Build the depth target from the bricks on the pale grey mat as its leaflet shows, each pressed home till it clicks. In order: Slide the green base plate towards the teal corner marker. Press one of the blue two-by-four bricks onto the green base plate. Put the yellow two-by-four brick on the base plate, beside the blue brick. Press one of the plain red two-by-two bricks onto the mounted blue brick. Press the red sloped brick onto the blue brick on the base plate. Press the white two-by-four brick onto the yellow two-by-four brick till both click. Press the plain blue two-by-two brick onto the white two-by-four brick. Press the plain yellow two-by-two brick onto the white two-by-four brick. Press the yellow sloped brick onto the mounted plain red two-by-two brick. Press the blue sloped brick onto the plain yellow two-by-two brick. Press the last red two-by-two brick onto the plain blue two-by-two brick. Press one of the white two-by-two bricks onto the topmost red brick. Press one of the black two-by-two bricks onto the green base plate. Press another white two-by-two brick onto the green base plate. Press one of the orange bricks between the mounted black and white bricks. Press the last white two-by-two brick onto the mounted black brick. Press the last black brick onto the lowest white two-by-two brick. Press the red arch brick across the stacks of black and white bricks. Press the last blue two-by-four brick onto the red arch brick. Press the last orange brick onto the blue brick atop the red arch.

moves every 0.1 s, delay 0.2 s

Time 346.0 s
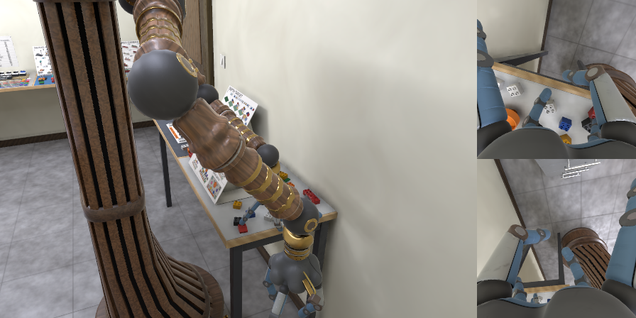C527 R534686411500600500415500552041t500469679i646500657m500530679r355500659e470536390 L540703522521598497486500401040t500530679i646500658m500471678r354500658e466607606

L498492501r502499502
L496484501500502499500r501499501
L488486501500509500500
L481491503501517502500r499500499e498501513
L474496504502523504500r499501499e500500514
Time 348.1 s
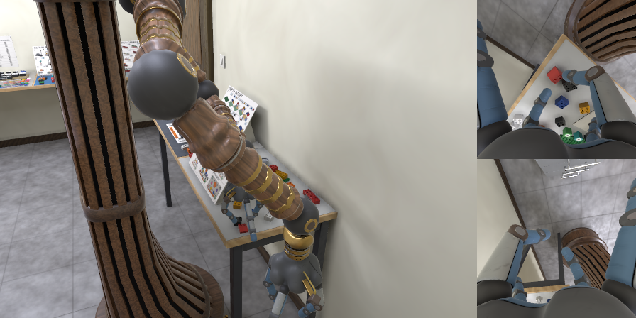C527 R534686411500600500415500552041t500469679i646500657m500530679r355500659e470536390 L504701526500600500403500474040t500530679i646500658m500471678r357500660e466607620

L501516500
L499515500t500497500m500502500r497500497
L498511500t500495500m500504500
L499506501
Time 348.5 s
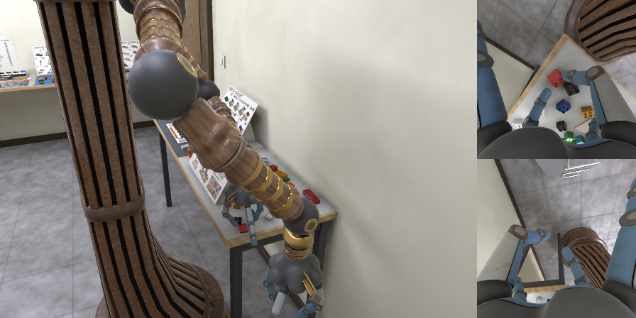C527 R534686411499600500415500552041t500469679i646500657m500530679r355500659e470536390 L505708525500600500403500475039t500529679i646500658m500471678r357500660e466607618

L499502501t500495500m500504500r497500497
L499500501t500495500m500504500
Lt500495500m500504500
L499498501t500495497i499500501m500508496r497500497
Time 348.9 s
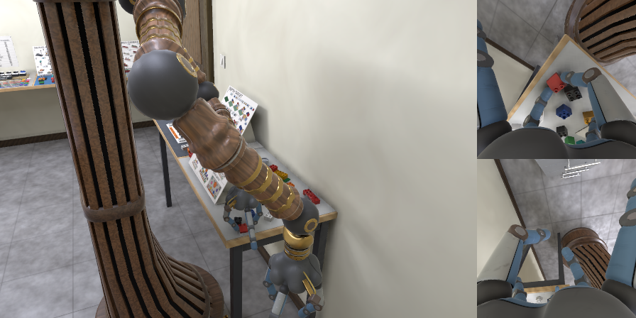C527 R534686411500600500415500552041t500469679i646500657m500530679r355500659e470536390 L505710525500600500403500475030t500524679i646500658m500474679r358500661e466607617

L499491501t500483490i495500505m500525485r500500499
L500483502500501500500t500473481i493500506m500539471r503500503
L506477507500506500500t500470479i492500506m500542468r506500505e512491509
L513474515500513500500i491500507m501542469r506500505e518486515
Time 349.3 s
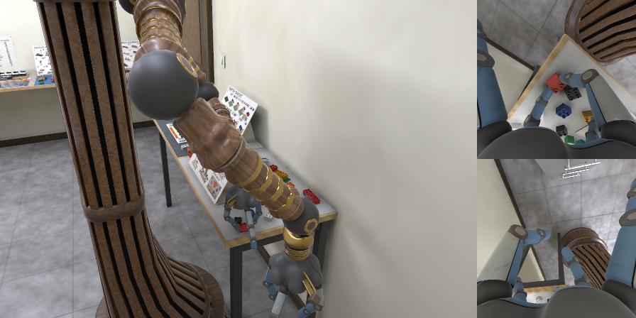C527 R534686411499600500415500552041t500469679i646500657m500530679r355500659e470536390 L505707525500600500403500475026t500522678i644500659m500477678r360500663e466607619

L522477524500521500500i494500505r507500505e522482520
L529483531501526500500t500471481i497500502r506500504e524478522
L532486535501528501500i498500501r504500503e525475521
L532487534500529501500r505500503e524474521
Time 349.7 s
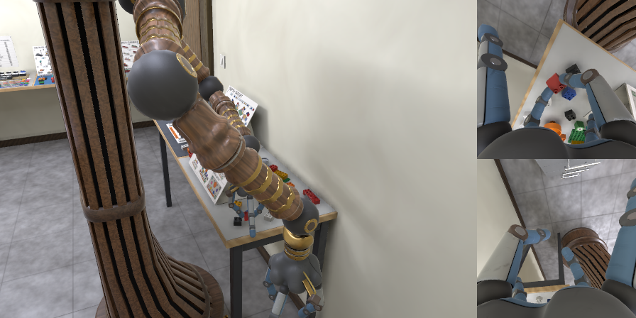C527 R534686411500600500415500552041t500469679i646500657m500530679r355500659e470536390 L515696535501600500400501505024t500521677i631500670m500477677r369500669e474600629

L532487534500529501500i496500502e522474520
L532487534500529500500i495500503r502500501e520474518
L532487534500529500500i495500503r503500501e519473516
L532487535501528500500i495500503r503500502e518474515
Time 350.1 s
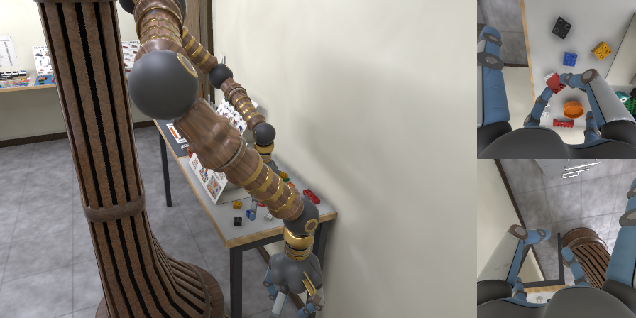C527 R534686411499600500415500552041t500469679i646500657m500530679r355500659e470536390 L528691548500600500410500544024t500521678i627500672m500477677r373500672e483588639

L530488535501528500500r504500502e515475515
L527489536500529501500r505500502e512477515
L521492541500529501500r502500501e507479519
L513496544500528500500r503500501e502482523
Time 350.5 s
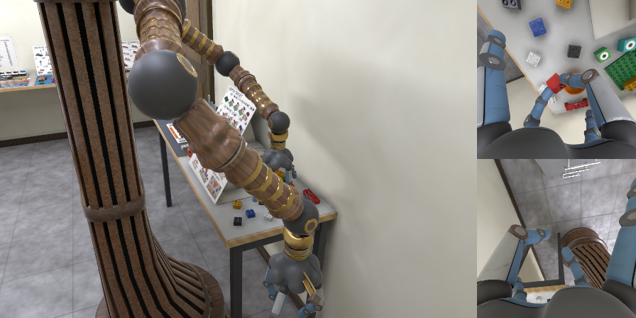C527 R534686411499600500415500552041t500469679i646500657m500530679r355500659e470536390 L542686564500600500438500579024t500521678i622500675m500477677r377500674e489577647

L504501549500528500500i499500500m500542470r504500502e496485528
L497504553500528500500e491487531
L493507554500527500500e488488532
L491508555500527500500i497500501m500542469r502500501e487488531
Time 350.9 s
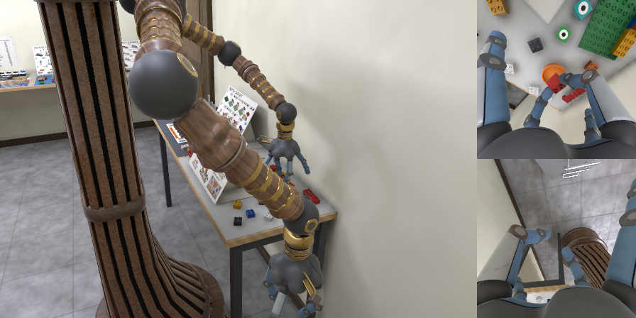C527 R534686411499600500415500552041t500469679i646500657m500530679r355500659e469536390 L547686584500600500478500598024t500521678i621500675m500477677r381500676e487570661

L490508554500527500500e487488529
L490508554500527500500i496500501e487487527
L490508555501527500500e487487525
L490508554501526500500e487488523
